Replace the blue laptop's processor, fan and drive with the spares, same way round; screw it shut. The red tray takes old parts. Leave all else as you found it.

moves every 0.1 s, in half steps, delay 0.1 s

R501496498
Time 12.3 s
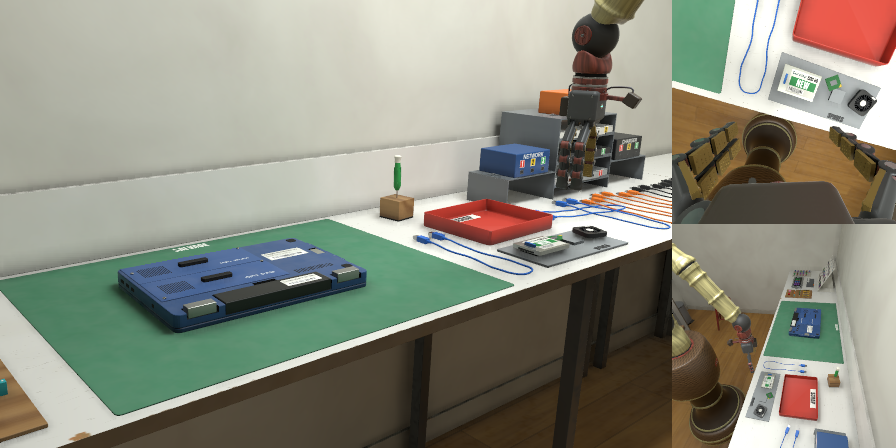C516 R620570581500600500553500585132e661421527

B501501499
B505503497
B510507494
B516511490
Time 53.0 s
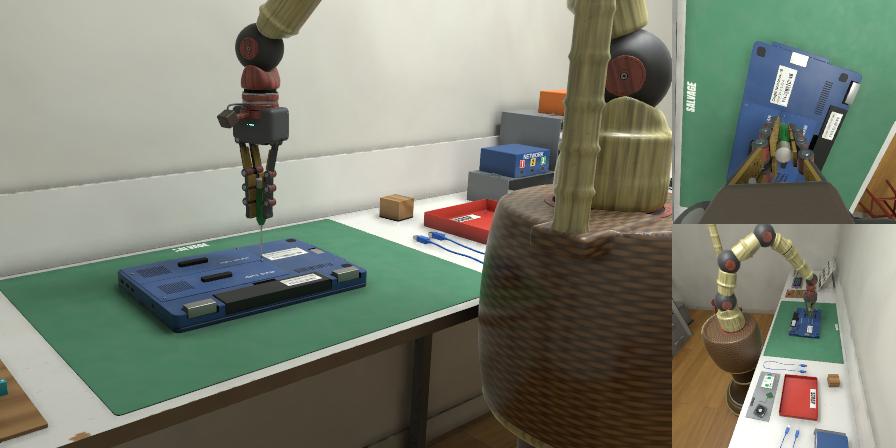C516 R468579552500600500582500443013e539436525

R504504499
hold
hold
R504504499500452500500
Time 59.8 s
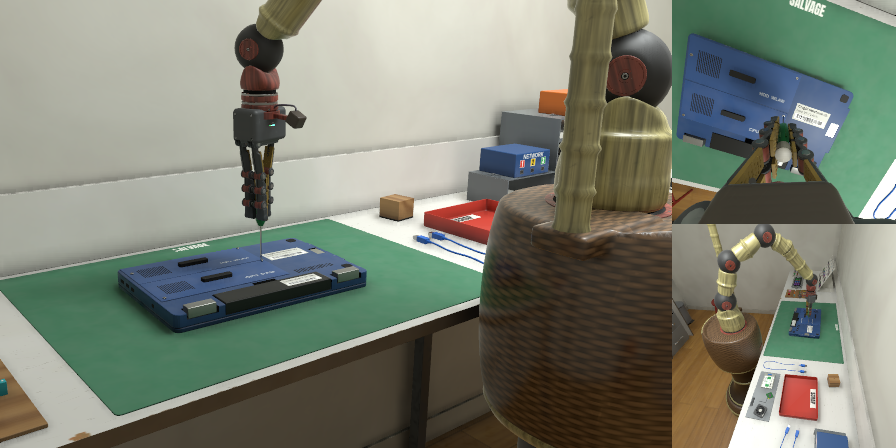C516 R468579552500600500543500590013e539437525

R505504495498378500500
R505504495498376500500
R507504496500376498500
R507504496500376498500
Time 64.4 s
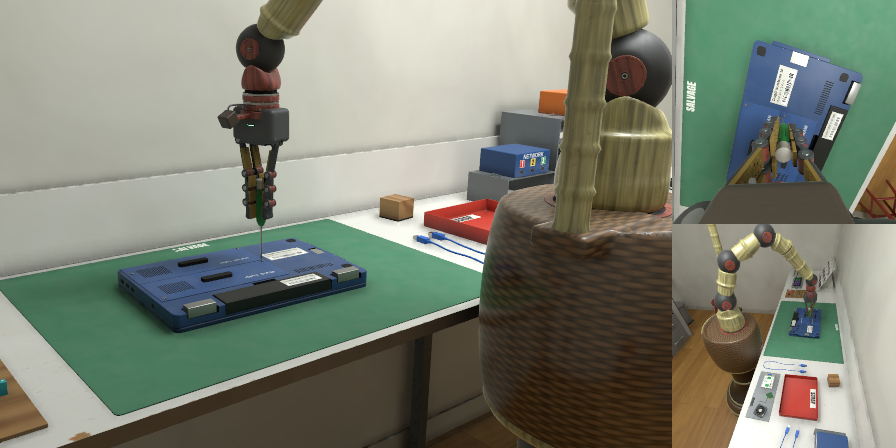C516 R468579552500600500583500444013e539437526

R504504499500452498500
R504504499500404500500
R504504499500380500500
R504504499500376500500
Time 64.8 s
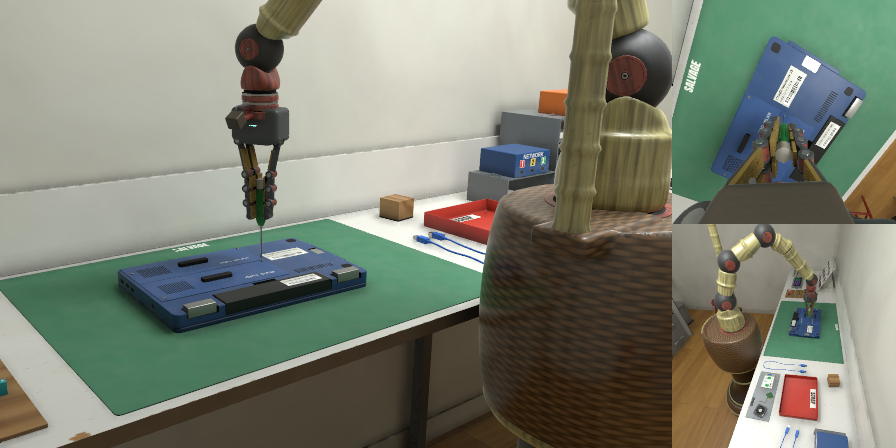C516 R468579552500600500596500472013e539437526

R504504499500376500500
R503504497498376500500
R503504497498376500500
R503504497498376499500
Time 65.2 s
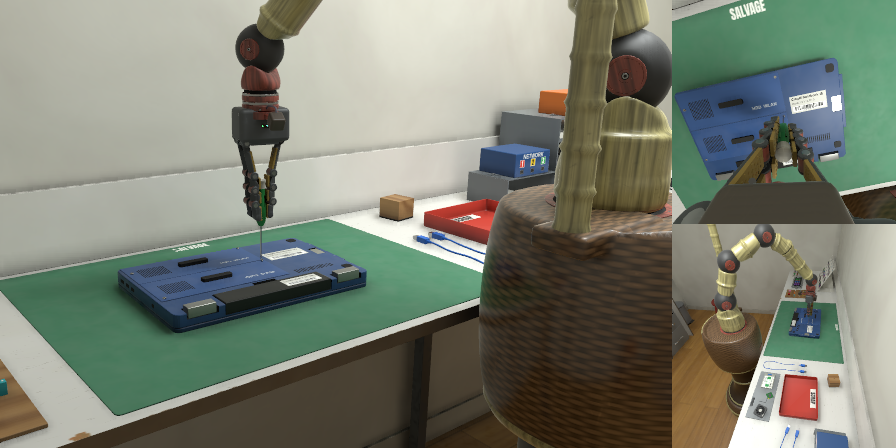C516 R468579552500600501589500546013e539437525

R503504495498378499500
R505504495498378500500
R507504494498376500500
R507504496498376500500
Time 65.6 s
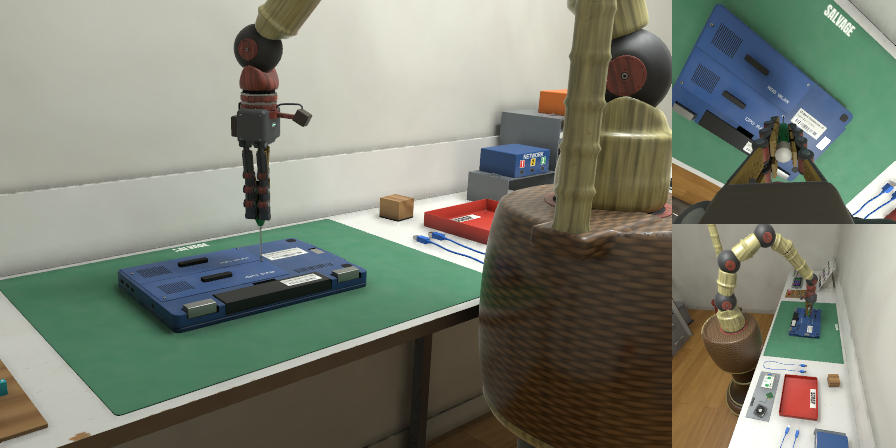C516 R468579552500600501512499599013e539437525

R507504496500376498500
R507504496500376498500
R507504496500376498500
R508504498500378498500
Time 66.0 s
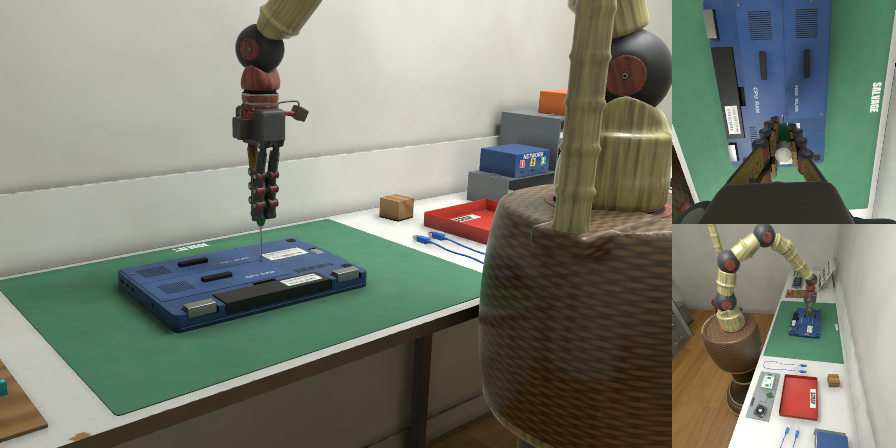C516 R468579552499600501432499573013e539437525

R508504498500378498500
R508504498500376498500
R508504500500376498500
R508504500500376498500
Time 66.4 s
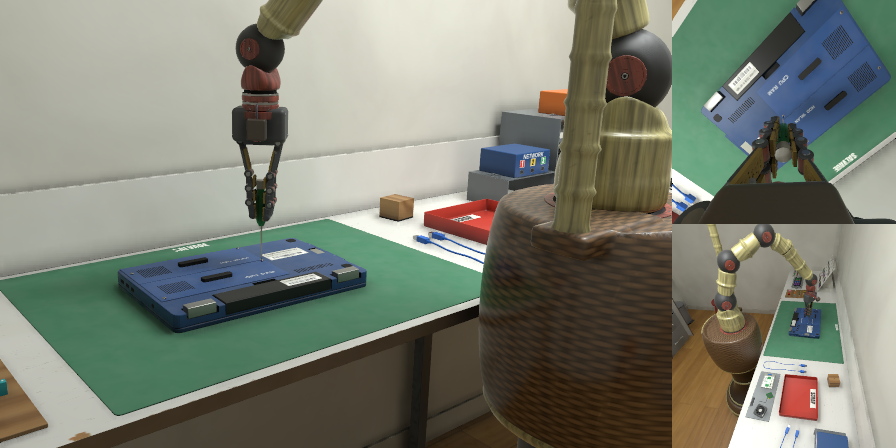C516 R468579551499600500400499495013e539437525

R508504500500376500500
R508504500502384500500
R506504501502424500500
R506504501
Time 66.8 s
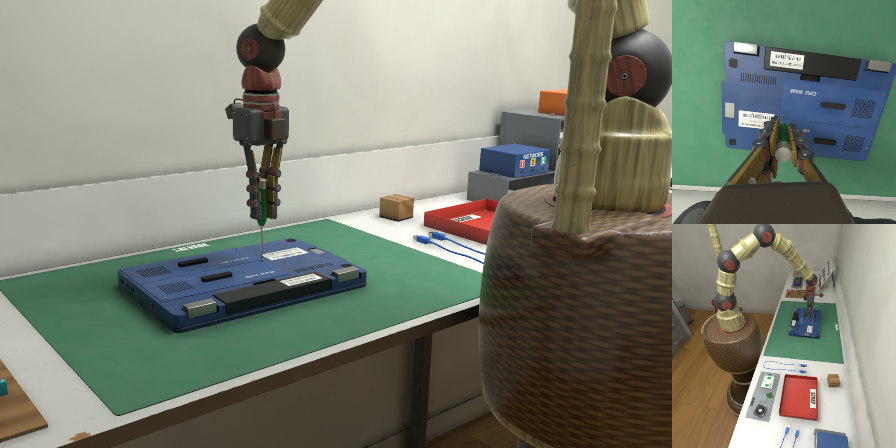C516 R468579552499600499438499422013e540437525

hold
hold
hold
R506488501
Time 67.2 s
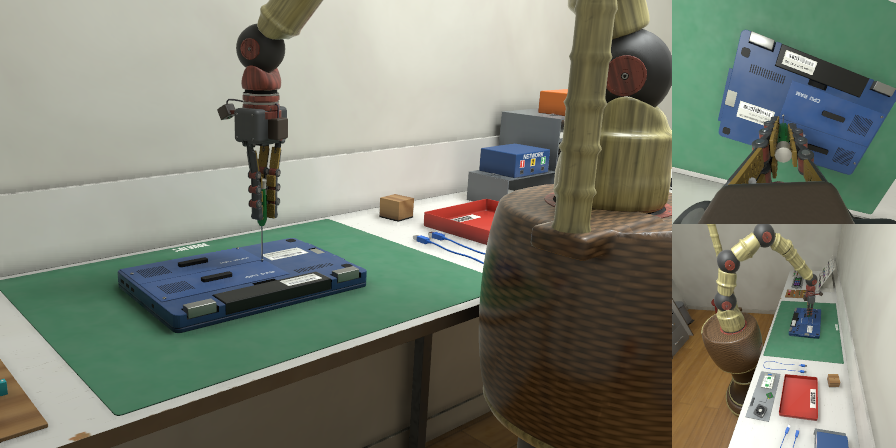C516 R468579552500600499448499415013e539437526

R503472497501504498500
R492458485500534500500
R485458473500566500500
R482470467500592500500
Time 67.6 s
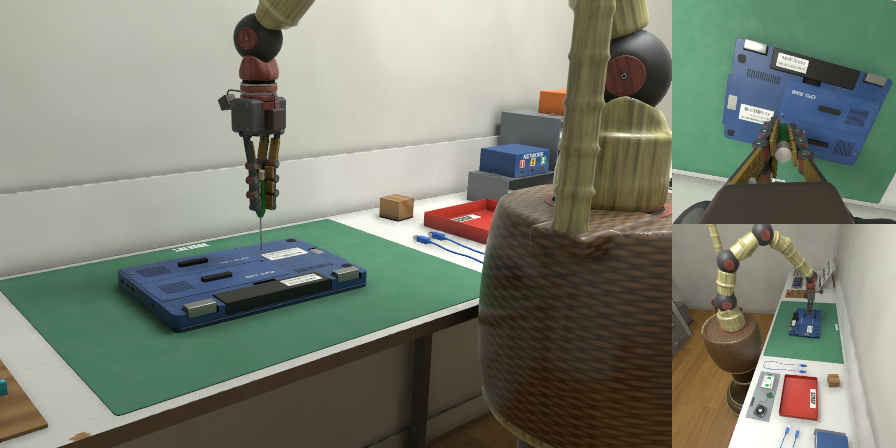C516 R467574550500600500435500424013e541434524

R480480468500604500500
R481488470500610500500
R481490472500612500500
R483492469500612500500
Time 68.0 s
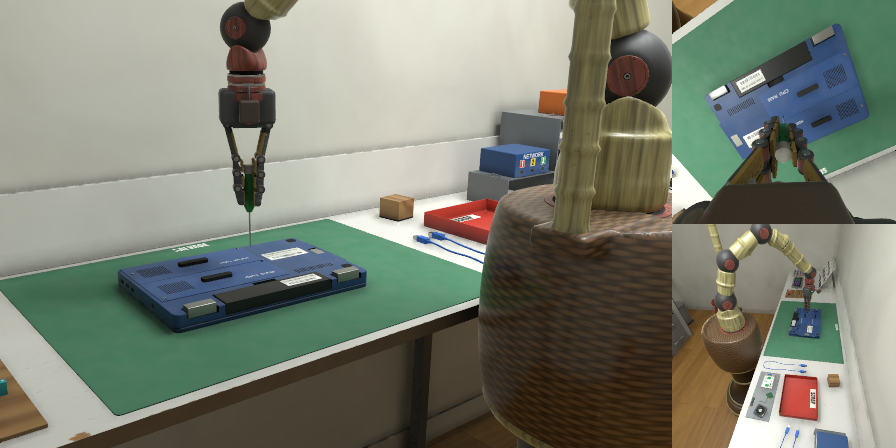C516 R463570543500600500401500488013e540433521

R483494469500612500500
R483494469500612500500
R483494469500612500500
R483494469500612500500
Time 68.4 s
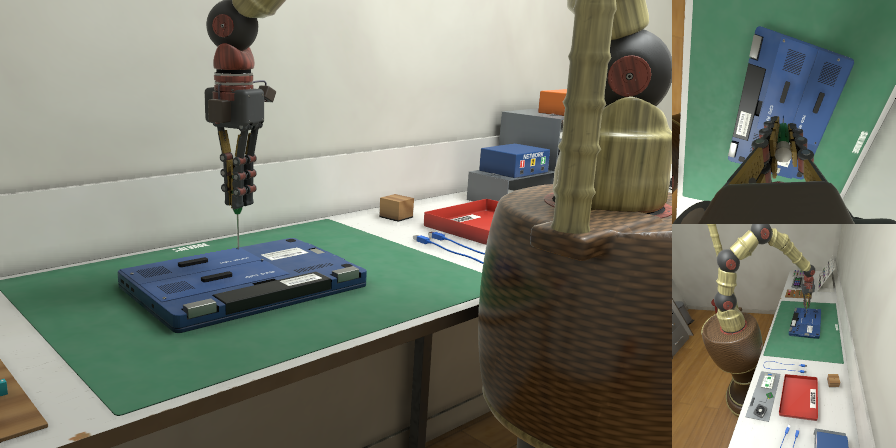C516 R459570537500600500423500563013e538434518

R483496469500610502500
R480496468500610502500
R481496470500612500500
R483496469500612500500
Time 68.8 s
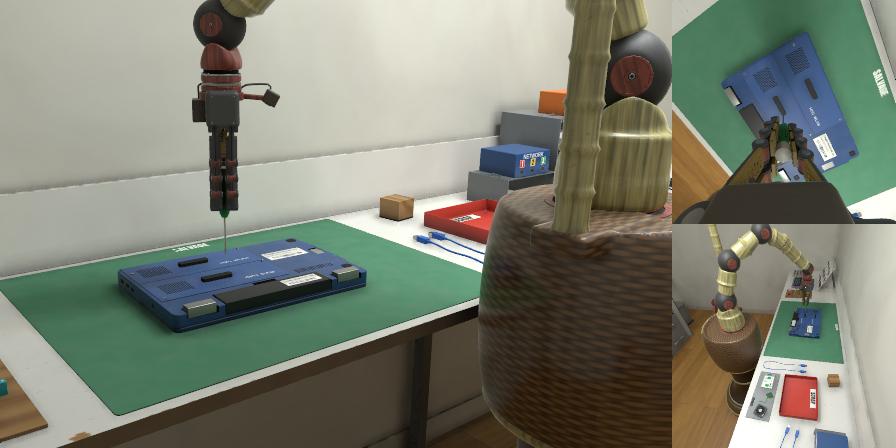C516 R454569530500600500491500600013e536435515

R483496469500612500500
R481494470500612500500
R483496469500612500500
R483498469500612502500
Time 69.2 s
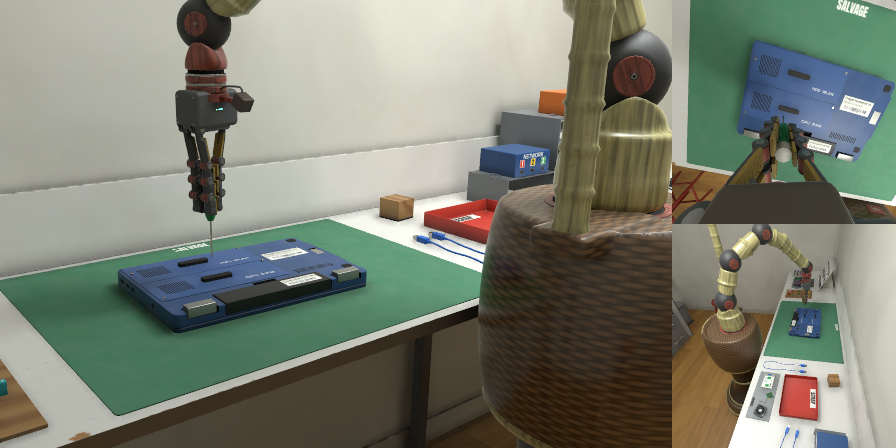C516 R450569524500600500566500576013e533437512

R483498469500610502500
R482498467500610502500
R483500469500612500500
R481500470500612500500
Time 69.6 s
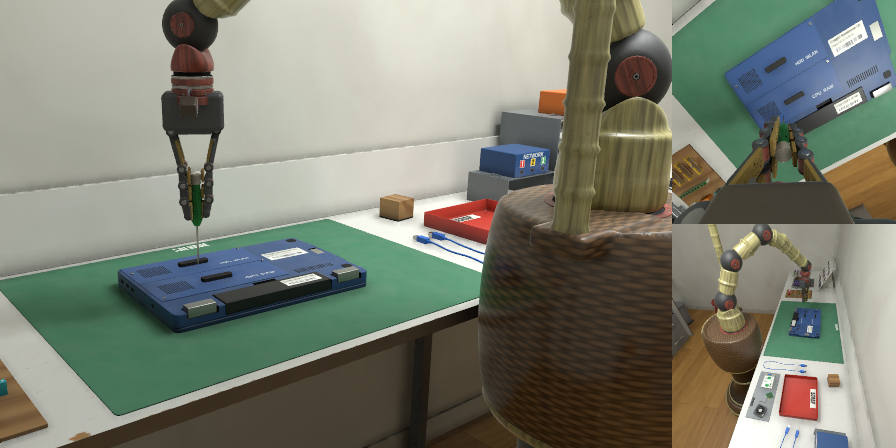C516 R446570517500600500600500506013e531438509

R481498470500612500500
R483500469500612502500
R483502469500610502500
R482508465500608502500
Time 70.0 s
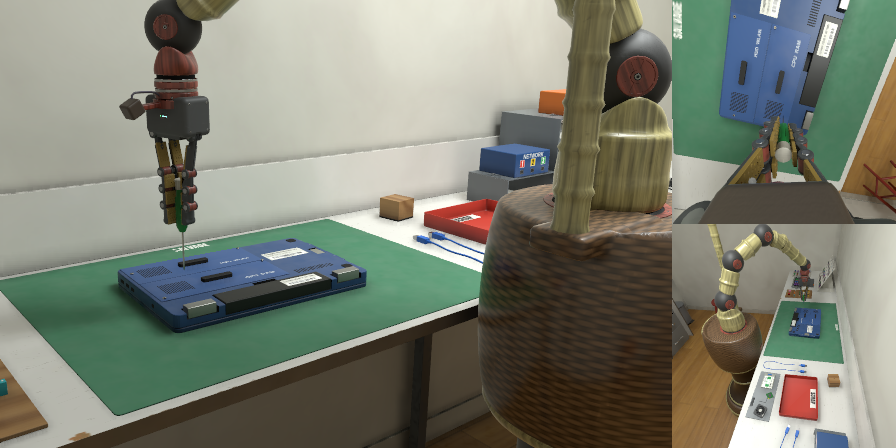C516 R441570512501600500580500440013e528441506

R480514466500600500500
R483520473500570500500
R492518483500538502500
R501510494500516502500
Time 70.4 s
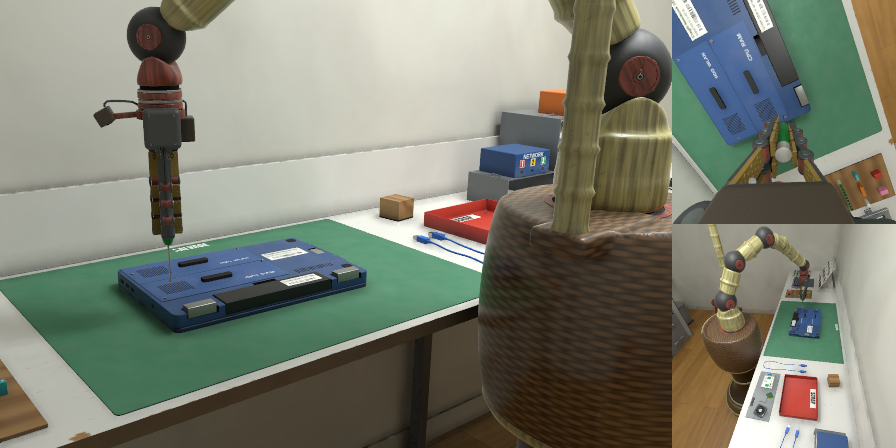C516 R437575505501600500523500403013e524445503

hold
hold
R502496500
hold
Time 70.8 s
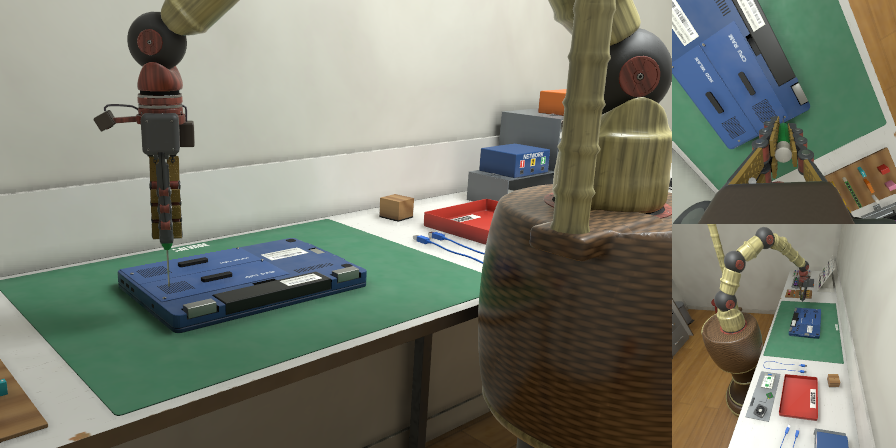C516 R437576504500600500518500402013e523445502

hold
R504496501
hold
hold
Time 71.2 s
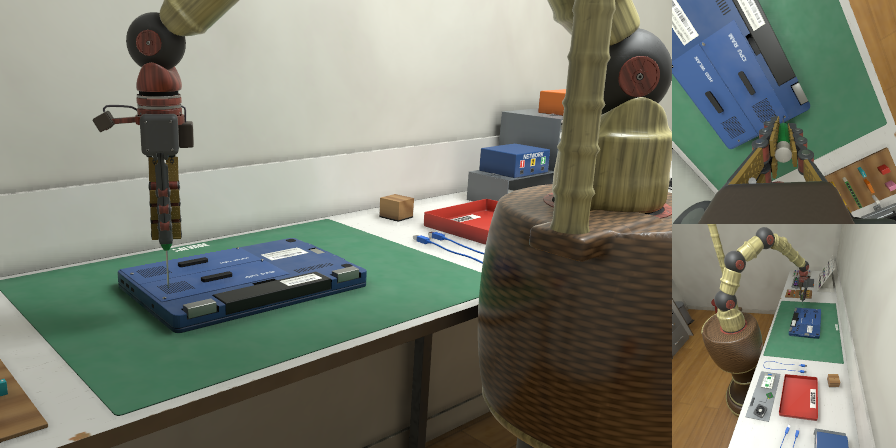C516 R437576504500600500518500402013e523446502

R504496501
hold
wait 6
R498502499
R495508497
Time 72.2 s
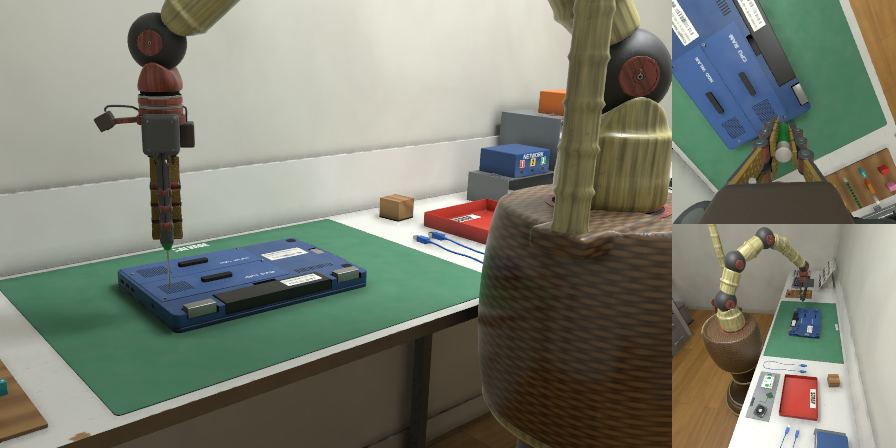C516 R437576504500600500518500402013e523446503

R495512495
R497512497
R503518497
R508522500
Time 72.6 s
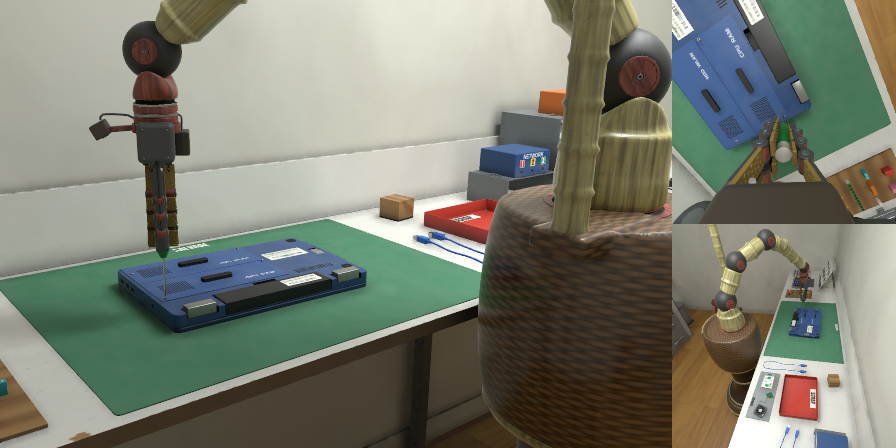C516 R435579504500600500518500402013e521448502

R510522500
hold
hold
R506522501500454498500
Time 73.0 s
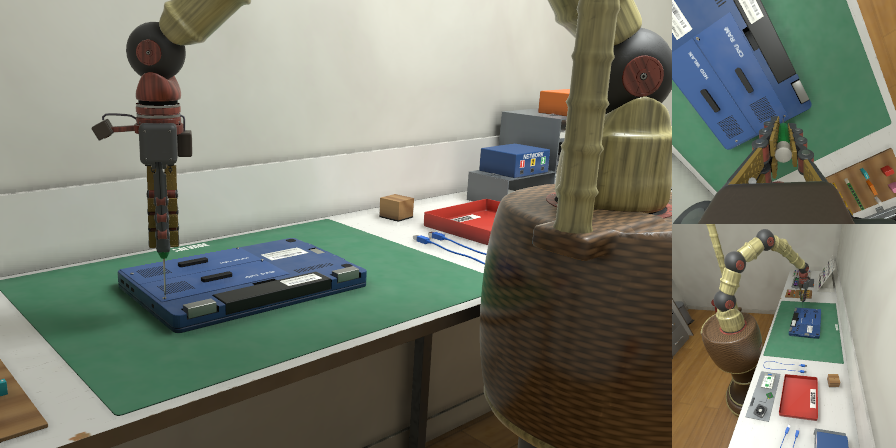C516 R435579504499600500518500402013e521448502

R508522500500406498500
R508522500500384500500
R508522500500382500500
R506522501498382500500
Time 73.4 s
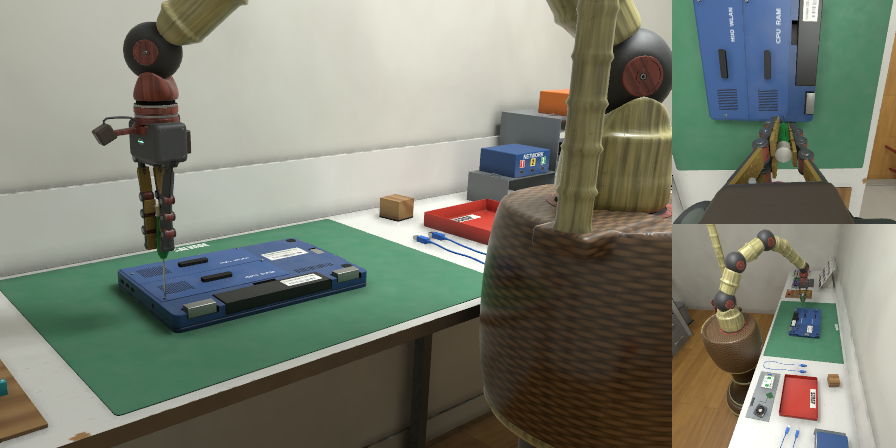C516 R435579504500600500572500431013e520449502

R506522501498382500500
R506522499498382500500
R506522499498380500500
R505522497498380500500
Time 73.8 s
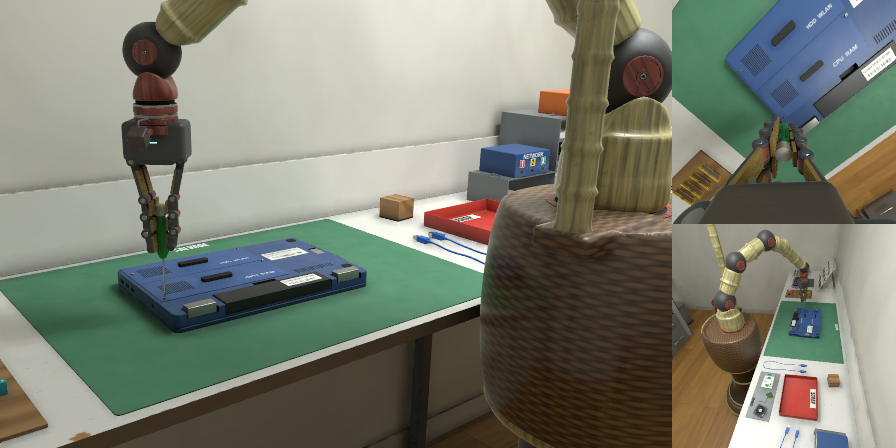C516 R435579504501600500600499508013e520449502

R505522497498382500500
R507522496499382502500
R507522496496380501500
R507522496496380501500
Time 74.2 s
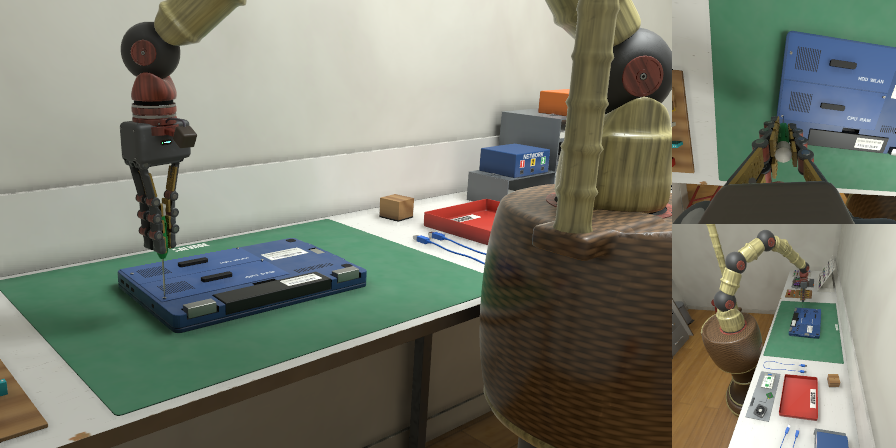C516 R435579504500600501560499580013e520449502

R507522496496382501500
R509522494496382501500
R509522494498382500500
R509522494498380499500
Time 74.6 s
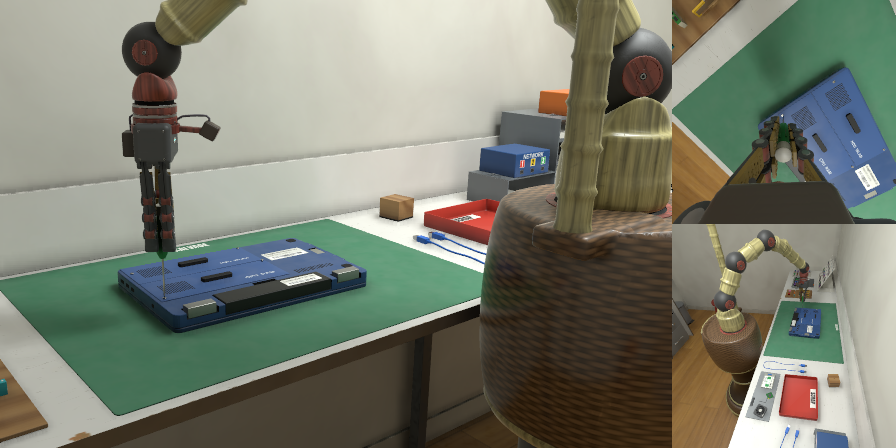C516 R435579504500600501481499598013e520449502

R509520496496380499500
R511520495496382499500
R511518495496382499500
R511516495498382499500
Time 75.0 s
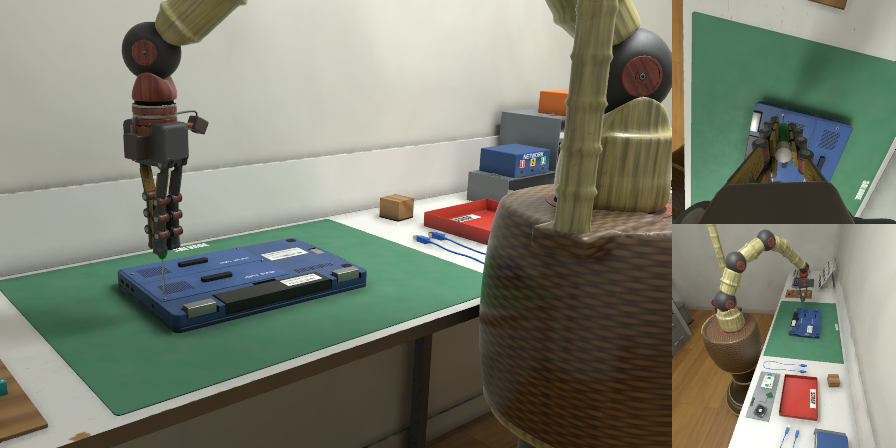C516 R434579504499600501414499551013e520449502

R509514496498380499500
R510510498498380499500
R510510498498382499500
R510508500498382499500
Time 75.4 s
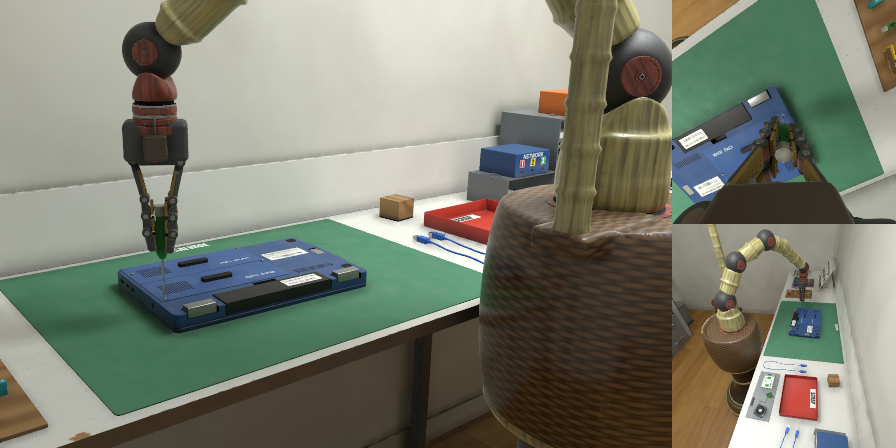C516 R435579504499600500405499469013e521449502

R510506500500380498500
R510506500500380498500
R509504502500388498500
R507498503500428498500
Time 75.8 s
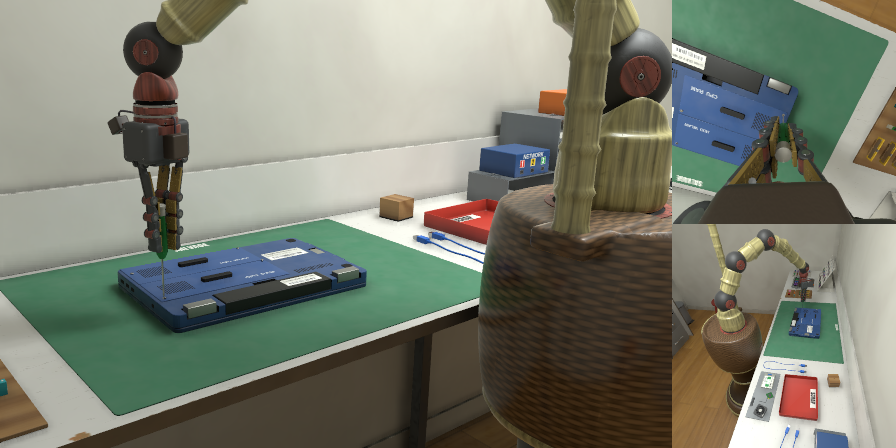C516 R435579503499600500450499413013e521448502

R506492501501480498500
R504490499502542500500
R501492498500590500500
R504494499500614500500
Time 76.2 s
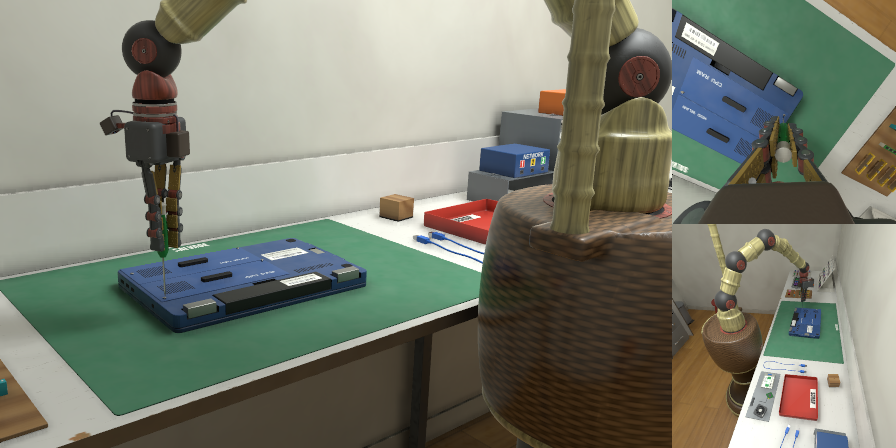C516 R435578504500600500459500409013e521448502

R504496499500620500500
R502496500502620500500
R502496500502620500500
R502496500502622500500
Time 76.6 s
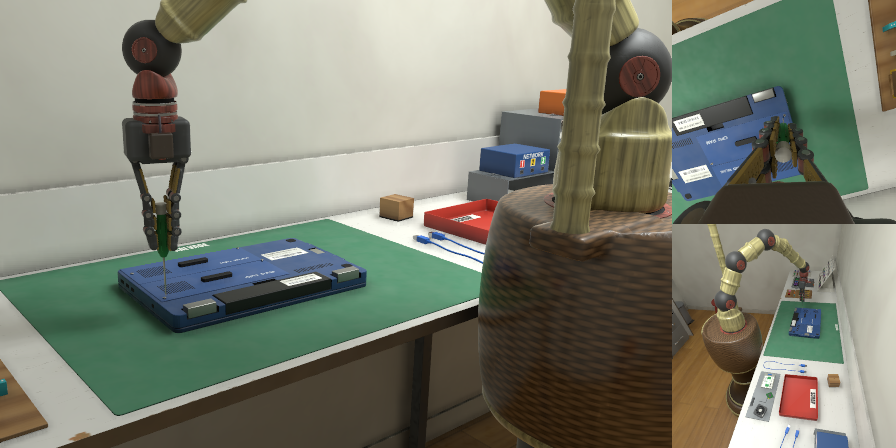C516 R435578504500600500404500471013e521448502

R502496500500622502500
R502496500500620502500
R502496500500620500500
R502496500500620500500
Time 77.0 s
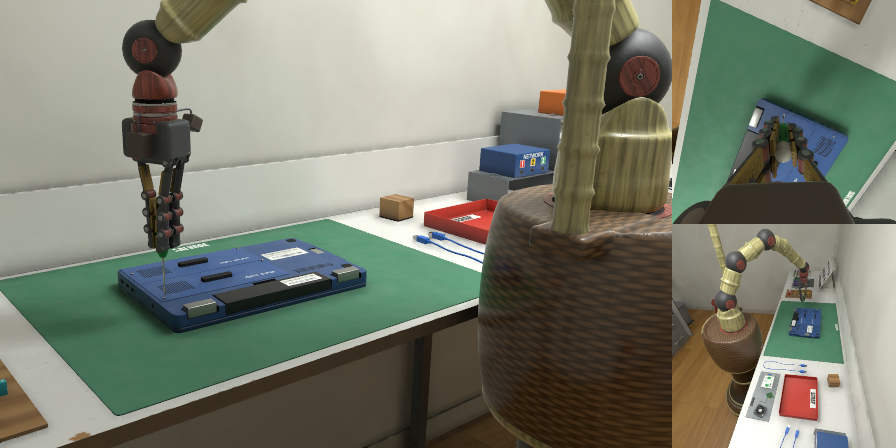C516 R435578503500600500416500555013e521448502

R500498502500622500500
R502496501500622500500
R502496501500620500500
R504496501502620500500
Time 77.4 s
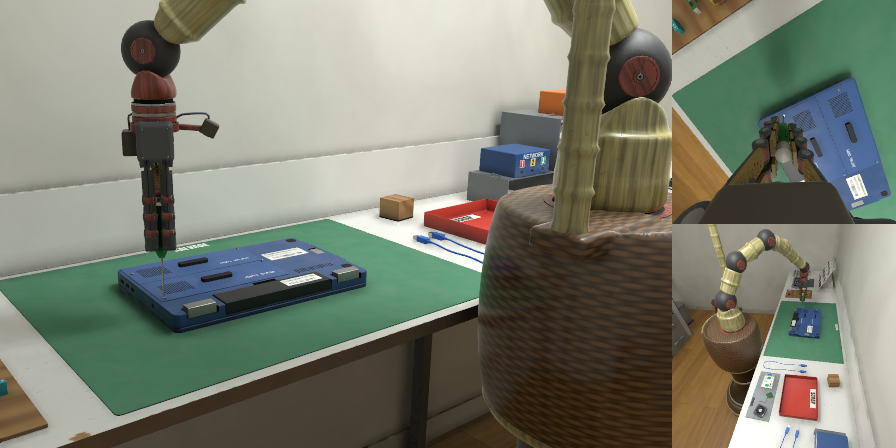C516 R434578504500600500477500597013e521448502

R504496501502620500500
R504496499500620500500
R502496500500622502500
R504496501500622502500
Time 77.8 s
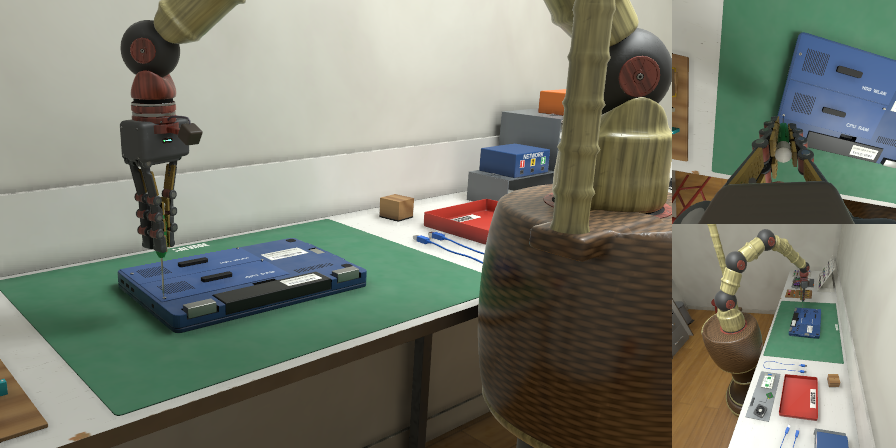C516 R435578504500600500567500574013e521448502

R504496501500620500500
R504496501500620500500
R504498501500614500500
R506502499500574500500
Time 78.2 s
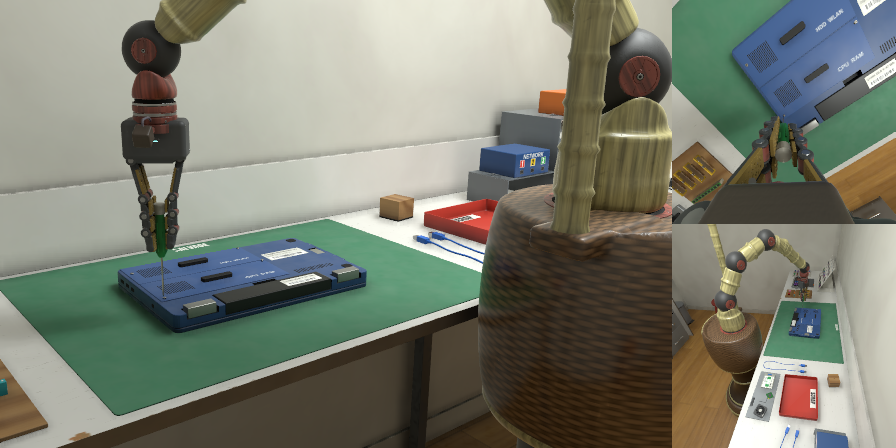C516 R435579504500600500600500497013e521448503

R506506499
hold
hold
R506514501500452500500
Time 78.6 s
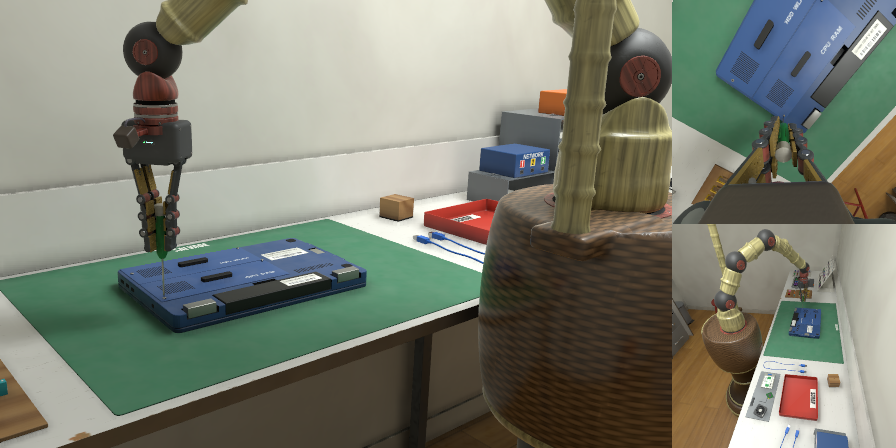C516 R435579504500600500597500474013e521448503

R506520501500404500500
R506522499500380500500
R506522499500376500500
R506522499500376500500
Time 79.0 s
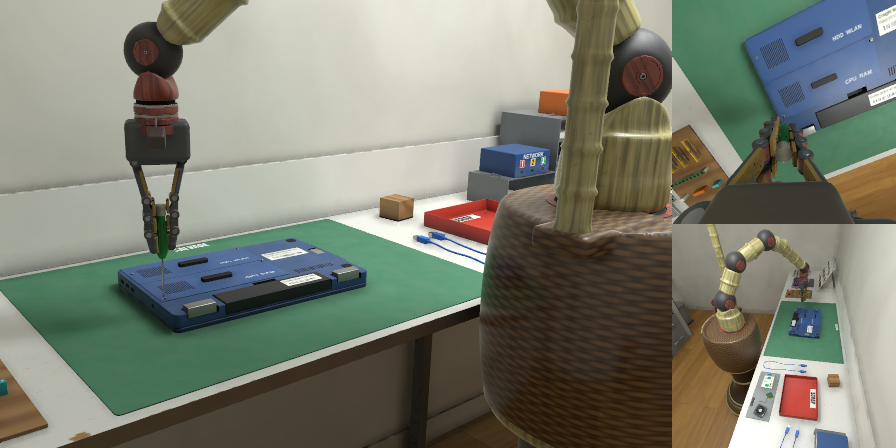C516 R435579504500600500593500537013e520449503

R508522498500376500500
R508522498500376500500
R508522498500376500500
R508522498500376498500
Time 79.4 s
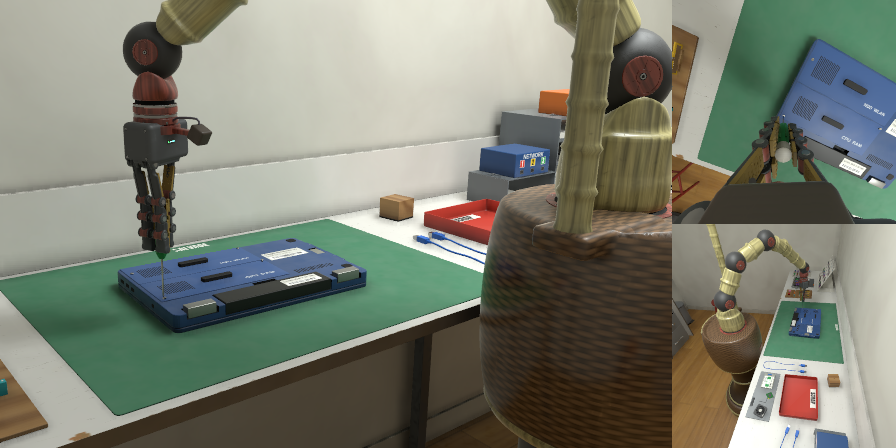C516 R435579504499600500531500595013e520449502

R510522498500376498500
R510522498500378500500
R512522497500378500500
R510520498500376500500
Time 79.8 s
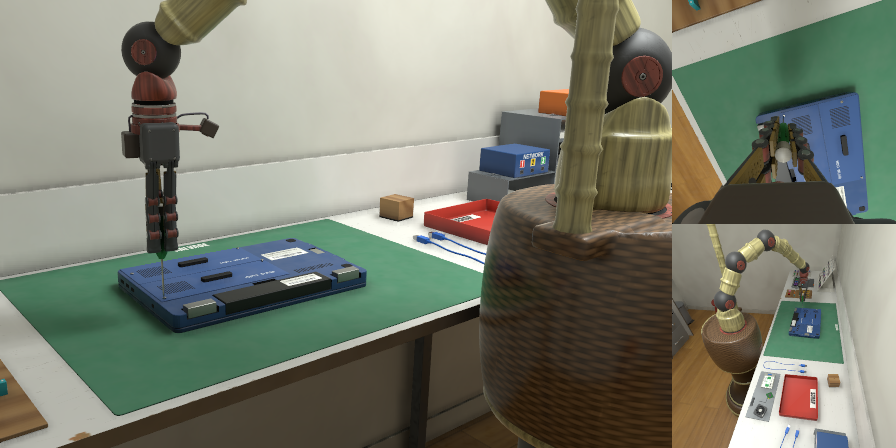C516 R434579504500600500448500586013e520449502

R510518498500376500500
R510516500500376498500
R510514500500376500500
R510512500500376500500
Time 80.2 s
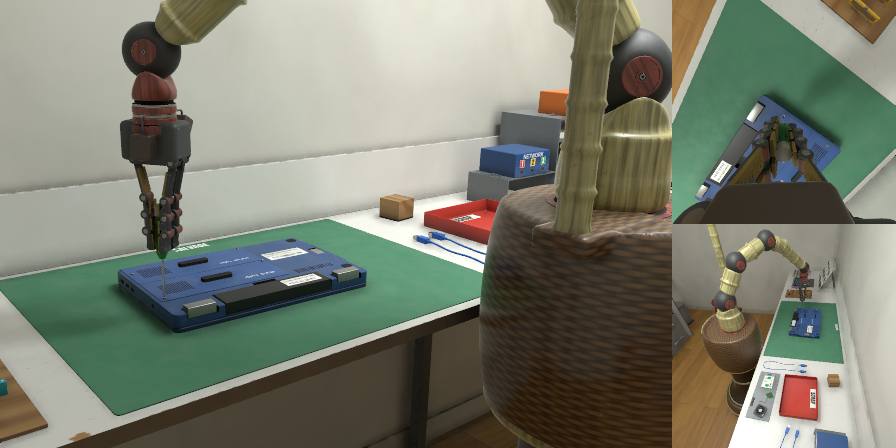C516 R435579503500600500401500515013e520449502

R510510500500376500500
R508508500500376500500
R507506503500376500500
R507506503500376500500
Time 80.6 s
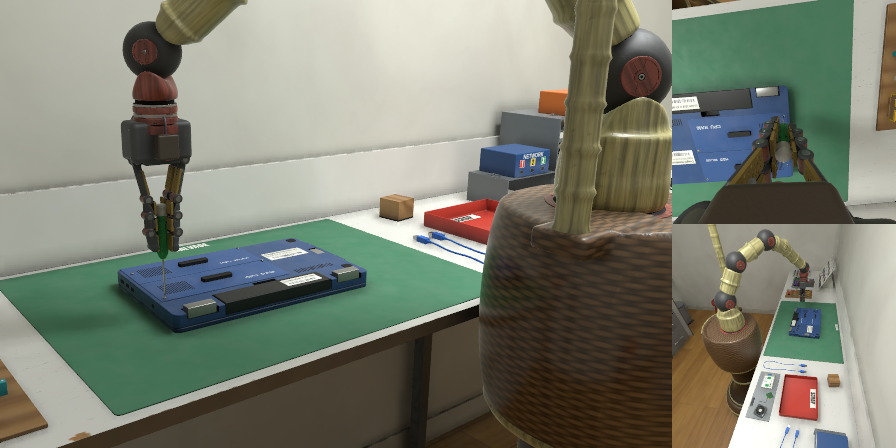C516 R435579503500600499425499434013e521449502

R507506503500384500500
R506500501502426501500
R504494501502478501500
R504492499502540500500
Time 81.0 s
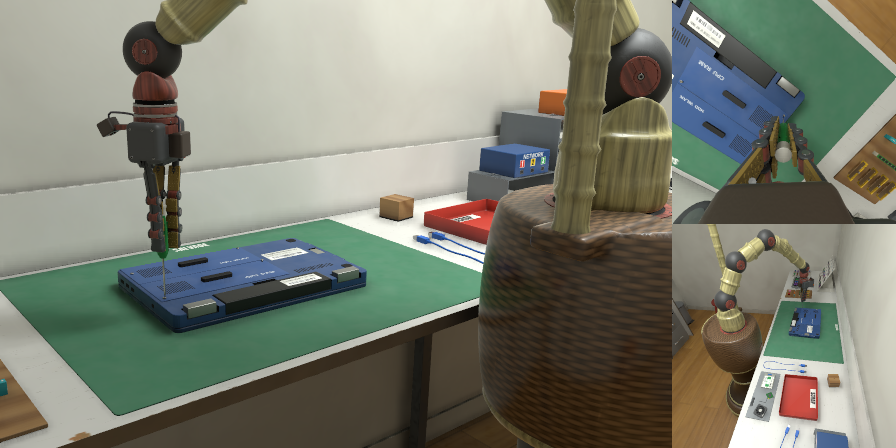C516 R435579504500600500478500402013e521448503

R502492500500590500500
R501494498500614500500
R504496499500620500500
R504496499502620500500
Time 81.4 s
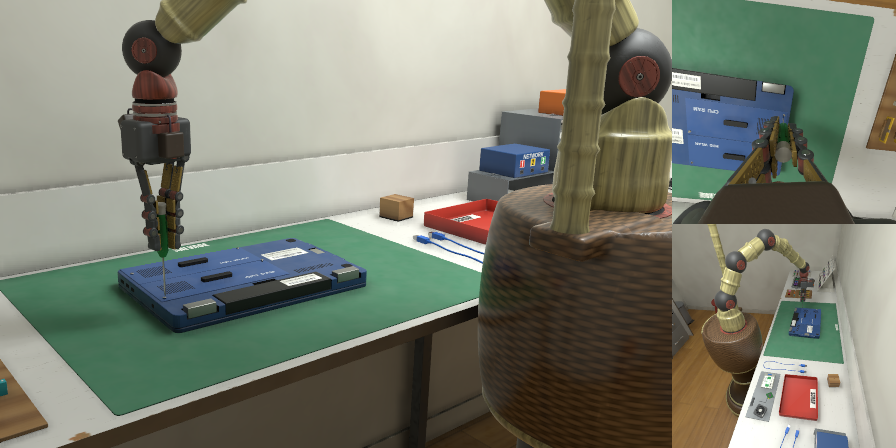C516 R435578504500600500425500434013e521448502

R502496500502620500500
R500496500502620500500
R500496500500622500500
R502496500500622502500
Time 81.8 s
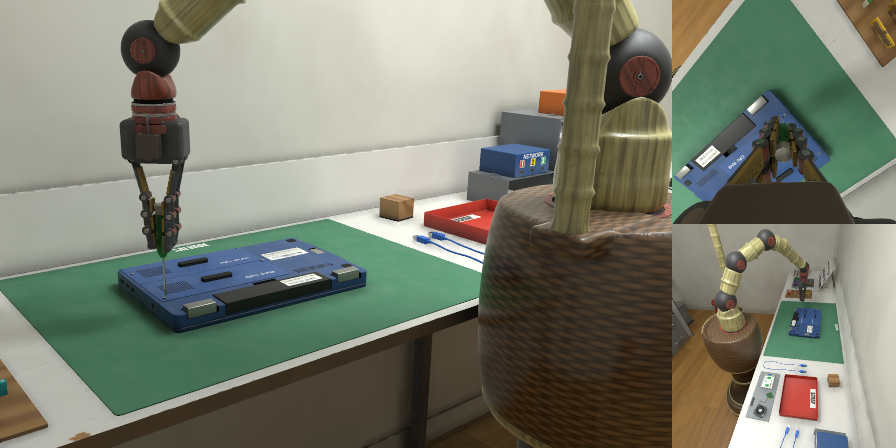C516 R435578504500600500401500514013e521448502

R502496500500620502500
R504496499500620500500
R502496500500622500500
R502496501502622500500
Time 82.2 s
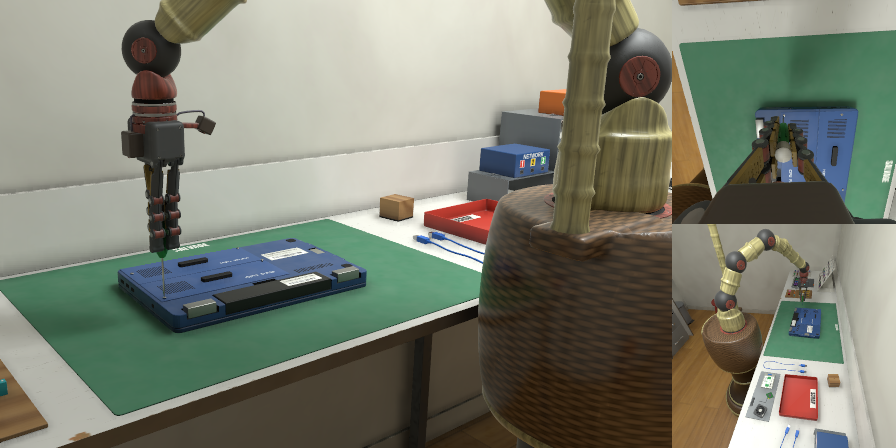C516 R435578503500600500447500585013e521448502

R502496501502620500500
R504496501500620500500
R504496501500620500500
R504496501500620500500
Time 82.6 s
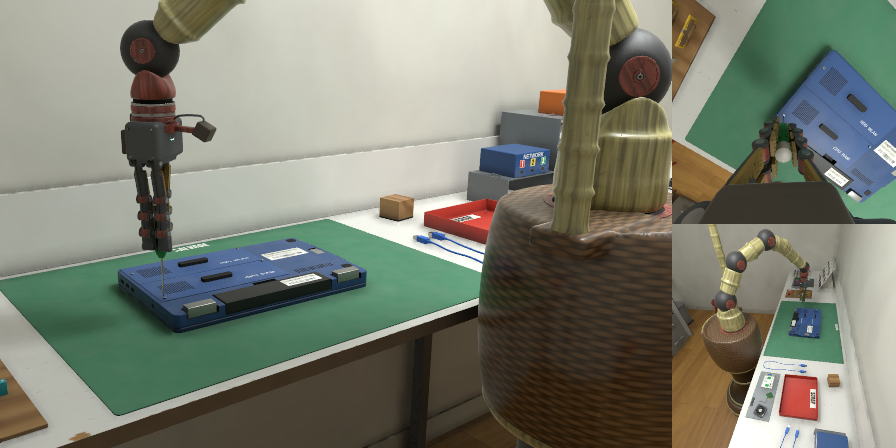C516 R435578504500600500530500595013e521448502

R502496501500622502500
R502498501500622502500
R504496501500620500500
R506496499500620500500
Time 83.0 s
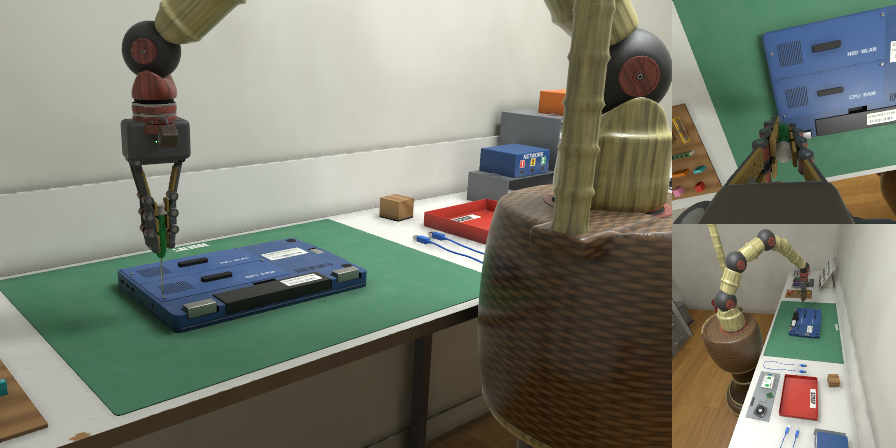C516 R435579504500600500592500538013e521448503

R504496499502614500500
R506502499502574500500
R506506499
R506506499
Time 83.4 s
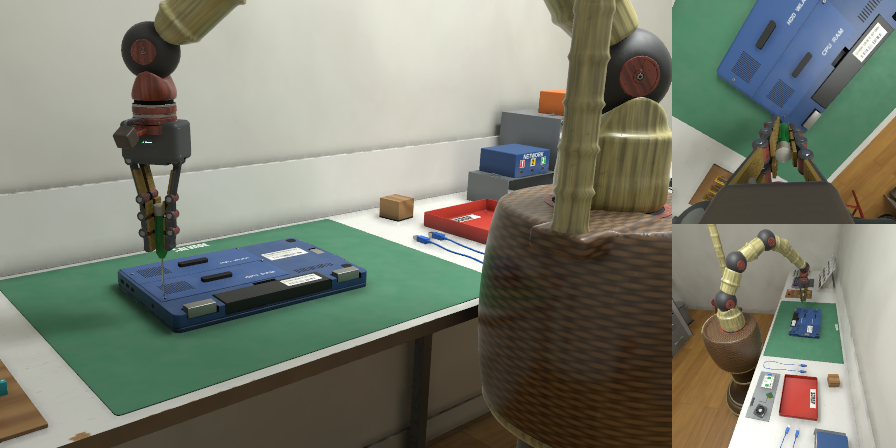C516 R435579504500600500597500475013e521448502

hold
hold
R504506499500452500500
R504506499498404500500
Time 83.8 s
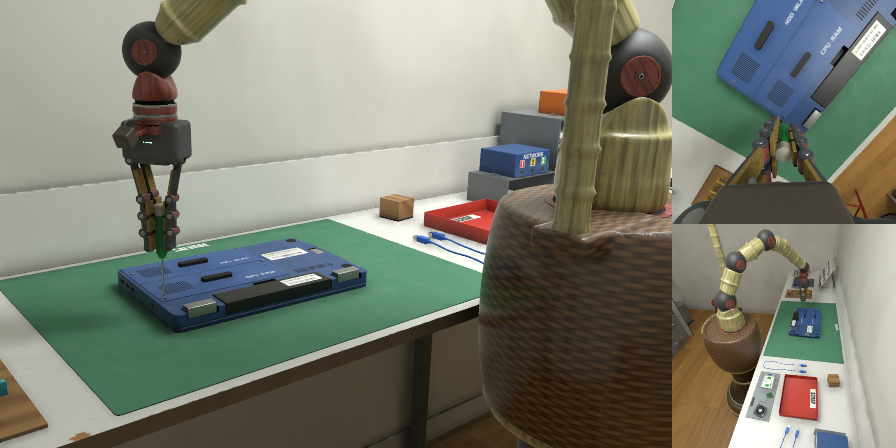C516 R435579504500600500597500477013e521449502

R504506499498380500500
R504506499498376500500
R503506497498376500500
R503506497498376500500
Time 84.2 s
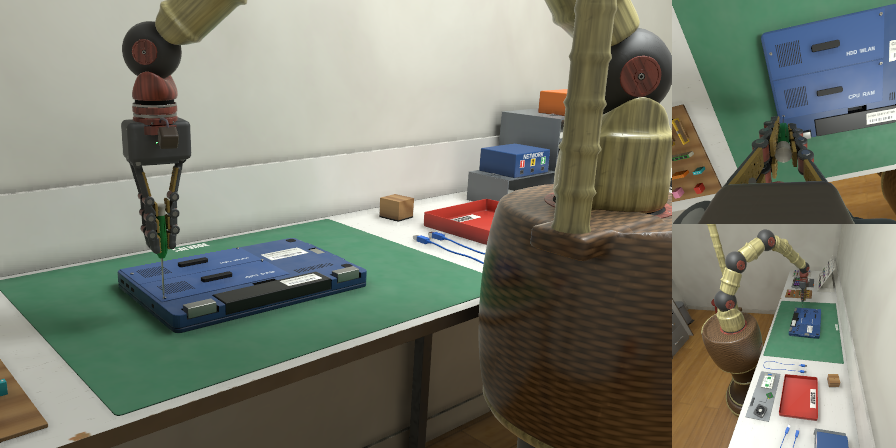C516 R435579504500600500582500557013e521449502

R503506497498376500500
R505506497498376500500
R505506497498378500500
R507506496500378498500
